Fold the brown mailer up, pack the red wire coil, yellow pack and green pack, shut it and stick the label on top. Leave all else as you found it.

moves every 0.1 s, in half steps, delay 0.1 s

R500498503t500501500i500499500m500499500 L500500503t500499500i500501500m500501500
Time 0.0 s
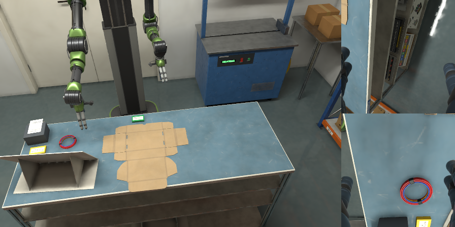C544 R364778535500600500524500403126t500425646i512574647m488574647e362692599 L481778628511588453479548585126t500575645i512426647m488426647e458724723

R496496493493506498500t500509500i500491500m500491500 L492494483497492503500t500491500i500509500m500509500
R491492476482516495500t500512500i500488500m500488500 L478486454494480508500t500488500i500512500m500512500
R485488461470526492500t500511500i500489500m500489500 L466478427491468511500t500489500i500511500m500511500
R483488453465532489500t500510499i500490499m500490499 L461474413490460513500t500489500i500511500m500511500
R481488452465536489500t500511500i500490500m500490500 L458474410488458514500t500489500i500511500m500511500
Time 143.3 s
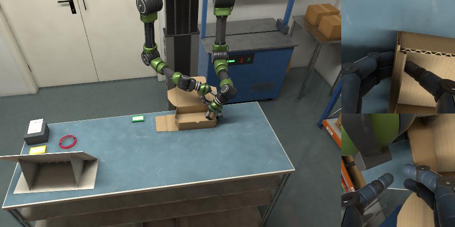C544 R564784570559579486421561511013t500485646i512515647m488515647e462743646 L563804551500600500401500487009t500515643i512489643m488488644e577743640

hold
hold
hold
hold
R501506501500502500500
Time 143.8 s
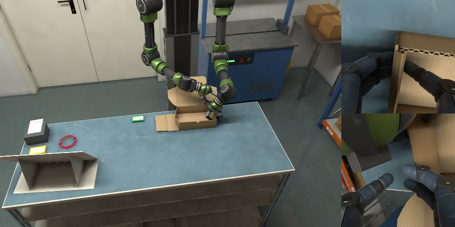C544 R565785570560579485422561511013t500485646i512515647m488515647e462743646 L563804551500600500401500487009t500514643i512488644m488487644e577743640

R501512501500504500500
R504516502500506500500
R503516500500506500500
R501516501
R499518501499504499500
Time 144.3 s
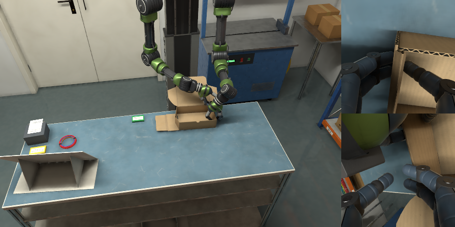C544 R565787570559579484422561513013t500485646i512515647m488515647e462743646 L563804551500600500401500487009t500514642i512488644m488487644e577743640

R496520501
R494522503i500501500
R494526500500500500500 Lt500476487i500514495m500518493
R494528500i500506502m500508503
Ri500509503m500511505
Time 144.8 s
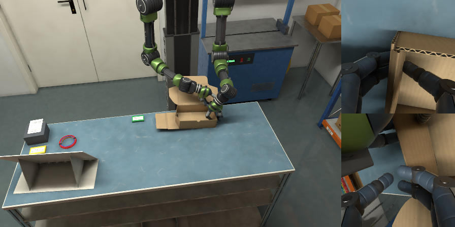C544 R565789570560578483423562514004t500485646i512506644m488505643e462743646 L563804551500600500401500487008t500512642i512488644m488487645e577742640

Ri500513504m500515506
Ri500516505m500519507
Ri500518506m500521508 Lt500479488i500515494m500519491
Ri500520507m500524509
Ri500521507m500526509
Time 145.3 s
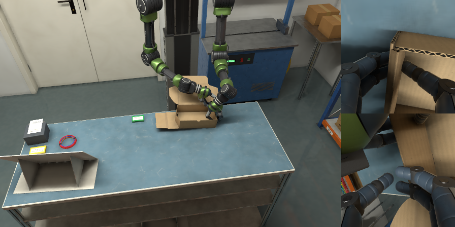C544 R565790570560578483423562514002t500485646i512505643m488503642e462743646 L563804551500600500401500487007t500512642i512488644m488487644e577742640

Ri500523507m500528509 Lt500484492i500510497m500514495
Ri500524507m500529508 Lt500490495i500505499m500509497
Ri500525507m500530508 Lt500493497i500502500m500506498
Ri500525506m500531507 Lt500496498i500501500m500504499
Ri500525506m500531507 Lt500499500i500501500m500503499
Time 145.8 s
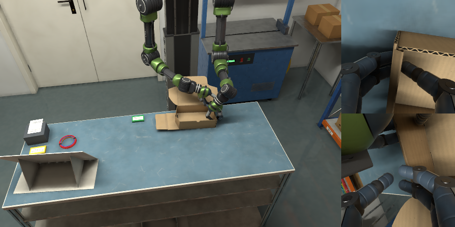C544 R564789570560578483423562514007t500485646i512510645m488508645e462743646 L563804551500600499401500487005t500510641i512487645m488487644e577742640

Ri500525506m500531506 Lt500501501i500501500
Rm500530505 Lt500500501m500505499
Lm500504499
Ri500522505 Li500501500
hold
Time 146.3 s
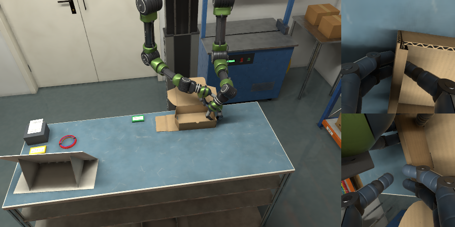C544 R564789570559579482423562514012t500485646i512514646m488513647e462743646 L563804552500600499401500487007t500511642i512487645m488487645e577742640

Rm500529504
Lt500500501
Li500501500m500503499
Lt500499500m500501500
R500530503i500521505 Lt500500499i500499500m500499500
Lt500502499i500497500m500498500
Lt500503500m500497500
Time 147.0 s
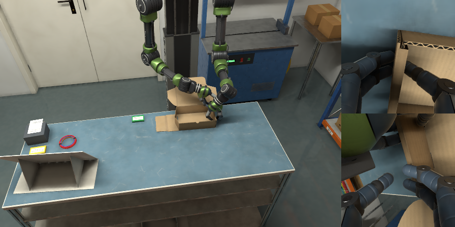C544 R564788570559578482423562514012t500485646i512515646m488514647e462743646 L563804552500600500401500487008t500511643i512486646m488486645e577742640

hold
hold
Ri500520506 Lt500504501i500497500m500498500
Lt500505502i500497501m500498501
Lt500505502i500497501m500497501
R500532503 Lt500504502i500498501
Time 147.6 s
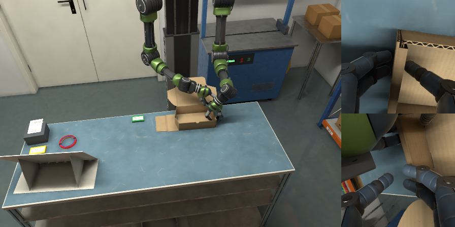C544 R564789570559578482423562514012t500485646i512514647m488514647e462743646 L563804552500600500401500487018t500517644i512482646m488482645e577742640

R500534503 Lm500498501
R500538503 Li500499500
R499542501i500521505 Lt500501500
R497544503
hold
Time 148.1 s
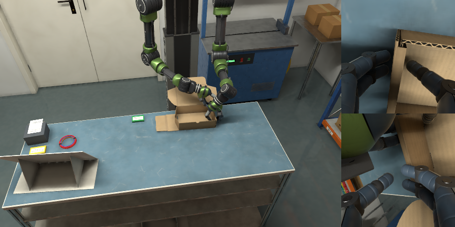C544 R564789570560578482423562514010t500485646i512512646m488512646e462743646 L563804552500600500401500487023t500520645i512481647m488480647e577742640

R500540503i500524506m500532506
R504530502i500525506m500533506
R508520503i500526506m500534506
R511512503i500527506m500535506
R513504505i500527506m500535506
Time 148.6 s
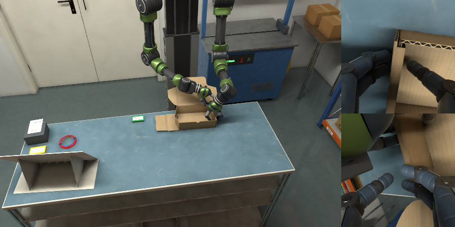C544 R564789570559578482423562514010t500485646i512513647m488512646e462743646 L563804552500600500401500487023t500521645i512480647m488480647e577742640

R513500505m500533505
R513496505i500521504m500529504
R511492506i500516502m500524502
R508486509i500511501m500518501
R505480509i500505501m500513501
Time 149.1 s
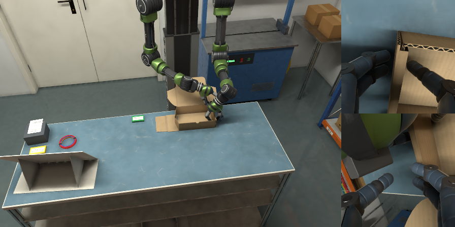C544 R567786569559579482422561514027t500485646i512529651m488530651e462744645 L563804551500600500401500487023t500521645i512480647m488480647e577743640

R504474507i500499500m500506500
R501478504i500488498m500498500
Ri500484496m500483497
Ri500485496m500478496
Rm500481496
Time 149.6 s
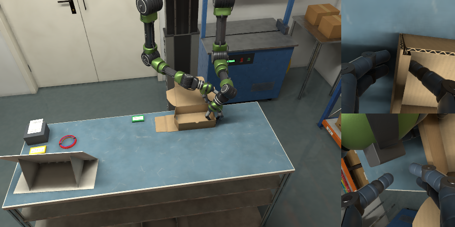C544 R568782570559579483422562514023t500485646i512521649m488530650e462743645 L563804551500600500401500487023t500521645i512480647m488480647e577743640

hold
Rm500495499
R493480498t500491500i500508500m500506500 Lt500509500i500491500m500492500
R483446494501500501500t500484500i500515500m500514500 Lt500517500i500483500m500483500
R461426488501498504500 L499496501t500524500i500476500m500476500
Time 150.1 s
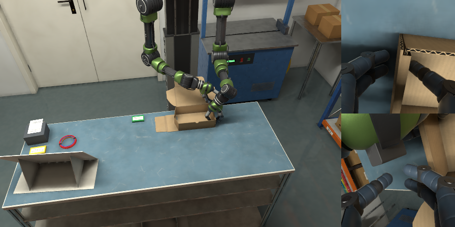C544 R567781570559579483422562514019t500481646i512518647m488518647e462743645 L563804551500600500401500487030t500525645i512477647m488477647e577743640

R432428482504494510500 L498490504500500497500t500527500i500473500m500473500
R406450477505492514500 L497482506500502494500t500528500i500471500m500472500
R390468475508490517500 L496478507500502492500t500527500i500473500m500473500
R383484473510488519500 L496474507502502490500t500522500i500479500m500479500
R382494475508488520500 L496474507502502490500t500514499i500486499m500486499
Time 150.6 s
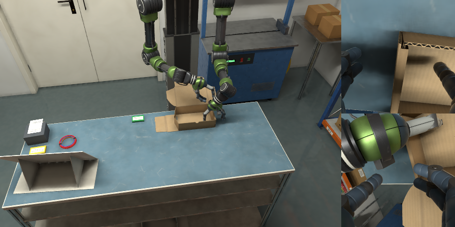C544 R552769566554583488418555512043t500469646i512530647m488529647e462743648 L563802552503600500401503487110t500564646i512437648m488437648e577743641

R380498473508488520500 L496474507503502492500t500507499i500492499m500492499
R379502475508488520500 L497474508502502493500
R379502475508490517500 L496476510502502490500
R379504475510492516500 L494476511500502486500
R380504473510494513500 L490480513502500482500
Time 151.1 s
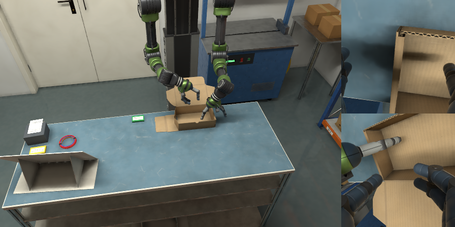C544 R527769561544590497411544508044t500469646i512530647m488529647e465743647 L562797553509600501401509489126t500575645i512426646m488426646e577743641

R380506473510496513500 L486482517502498479500
R379506472508500509500 L484486518502496476500
R379508472510504504500 L484486521502496473500
R380510471510508499500 L484488521501498472500
R380512471510512496500 L483486522501498472500
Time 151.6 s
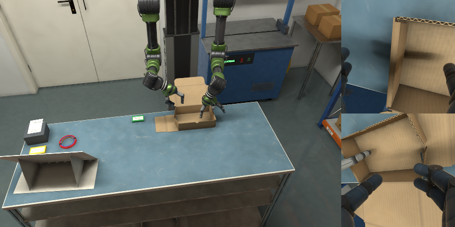C544 R503771555539592503408539511044t500469646i512530647m488529647e468744641 L560793556525597502404525488126t500575645i512426646m488426646e575743642

R380518471510516493500 L483488522502496473500
R382524472509516492500 L484486521503496472500
R390540475507512493500 L484486521503496472500
R404562481503506494500 L484486521503498472500
R429564490 L487490518500498477500
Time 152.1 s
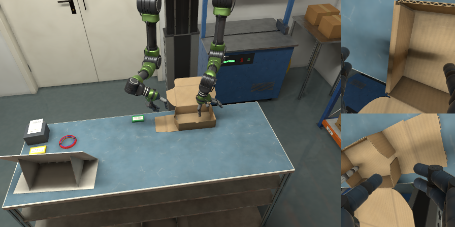C544 R479776550545589505412543522044t500469646i512530647m488529647e466744633 L557791560544590505411544486126t500575645i512426646m488426646e573743643

R460546496 L493494513500498486500
R484520501499498501500
L501498504
hold
hold
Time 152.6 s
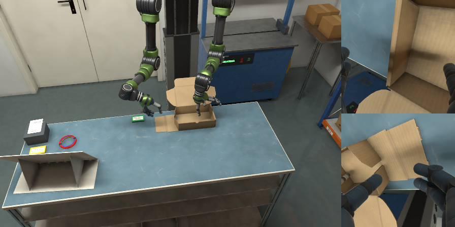C544 R472783549546589505413544521044t500469646i512530647m488529647e464743630 L556790562551586505415551485126t500575645i512426646m488426646e572743642

hold
hold
R499512501 L494508508
R497524503497496500500 L487516515
R496534504497494500500 L481524521
R496538504497494500500 L480526522
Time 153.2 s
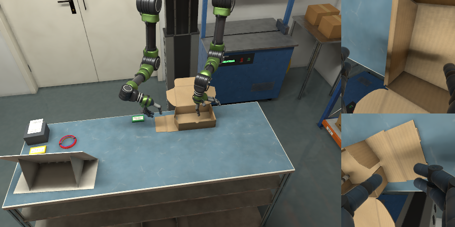C544 R472785549545589505412544520044t500469646i512530647m488529647e464743630 L554791563551586505415551485126t500575645i512426646m488426646e572743643

R494538503497494500500 L478526524
R496538501496494498500 L478526521
R494538503494492500500 L484524515
R496538504 L491522508
R496538504496494501500 L498520504
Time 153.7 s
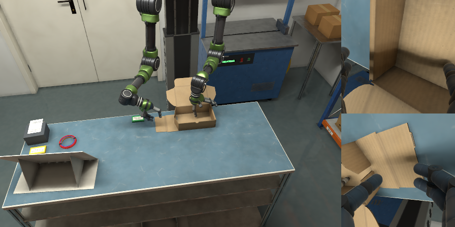C544 R470793549546589505412545515044t500469646i512530647m488529647e463743628 L550796567551586505415551486126t500575645i512426646m488426646e572743645

R497538503497494500500 L503520503
R503536506494490500500
R508534506493486498500 Lt500502500
R514532506492482500500
R517528506492482500500 Lt500504499
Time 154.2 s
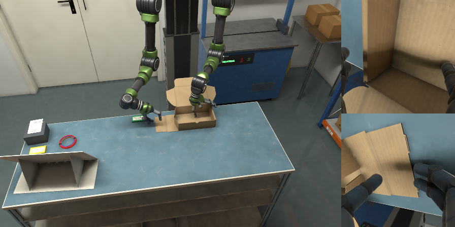C544 R471801550546589505411545508044t500469646i512530647m488529647e462743627 L550798567549587505414549485126t500572646i512426646m488426646e573743646

R517520506493486501500 Lt500505498
R514510506
R513504505 Lt500506497
R511502503 Lt500506497
R513502502i500501500 L503512503t500507497
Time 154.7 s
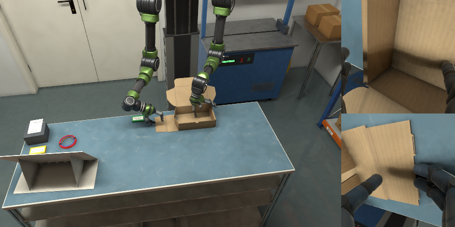C544 R473804551545589505411545499043t500469646i512529647m488530647e462743626 L550798567548588505414548486126t500573646i512426646m488426646e573743646

R513502502
Lt500507497
R510500502 Lt500508496
R507494502m500497500 Lt500509496
R507486502 Lt500510496
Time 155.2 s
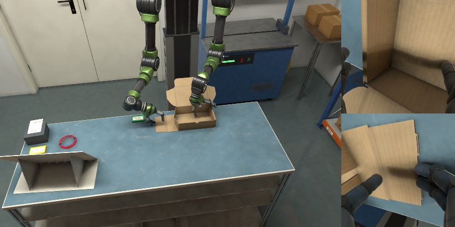C544 R474804551544590505410544499046t500469646i512532647m488533647e463743627 L550798567548587505414548485126t500572646i512426646m488426646e573743646

R507476502500500497500i500498500m500495499
R508466503m500493499 Lt500511495
R514462503i500496499 Lt500511495
R520460503m500491498 Lt500512494
R528460503i500495499m500490498
